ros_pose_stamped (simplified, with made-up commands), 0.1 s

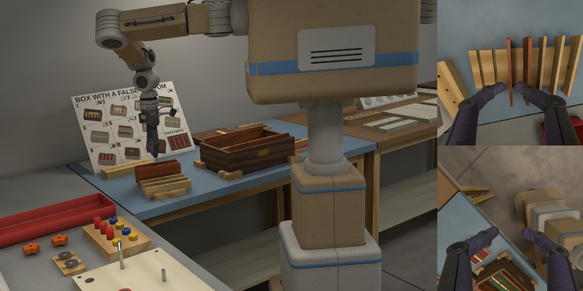R 291 -236 1073, 0 0 -100, -99 16 0, 34, tips 0 -25 146, 0 25 147. L 230 510 925, 0 0 -100, -95 -31 0, 13, tips 0 16 146, 0 -14 146. Base. Camera -1376 326 1381, 96 -2 -27, -4 -100 -7
right_pose: {position: {x: 0.2915, y: -0.2356, z: 1.0732}, orientation: {x: 0.647, y: -0.762, z: 0.002, w: 0.001}}
right_gripper: {position: 0.0341}
right_thumb: {thumb_x: 0.0000, thumb_y: -0.0255, thumb_z: 0.1460}
right_index: {index_x: 0.0000, index_y: 0.0252, index_z: 0.1468}
left_pose: {position: {x: 0.2296, y: 0.5096, z: 0.9251}, orientation: {x: 0.810, y: -0.586, z: -0.002, w: 0.001}}
left_gripper: {position: 0.0134}
left_thumb: {thumb_x: 0.0000, thumb_y: 0.0156, thumb_z: 0.1458}
left_index: {index_x: 0.0000, index_y: -0.0144, index_z: 0.1462}
base: {forward: 0.0000, left: 0.0000, turn_left: 0.000}

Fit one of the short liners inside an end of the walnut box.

right_pose: {position: {x: 0.2913, y: -0.2354, z: 1.0733}, orientation: {x: 0.647, y: -0.762, z: 0.002, w: 0.001}}
right_gripper: {position: 0.0342}
right_thumb: {thumb_x: 0.0000, thumb_y: -0.0263, thumb_z: 0.1467}
right_index: {index_x: 0.0000, index_y: 0.0260, index_z: 0.1470}
left_pose: {position: {x: 0.2291, y: 0.5095, z: 0.9228}, orientation: {x: 0.810, y: -0.586, z: -0.002, w: 0.001}}
left_gripper: {position: 0.0136}
left_thumb: {thumb_x: 0.0000, thumb_y: 0.0157, thumb_z: 0.1458}
left_index: {index_x: 0.0000, index_y: -0.0136, index_z: 0.1461}
base: {forward: 0.0000, left: -0.0001, turn_left: 0.000}
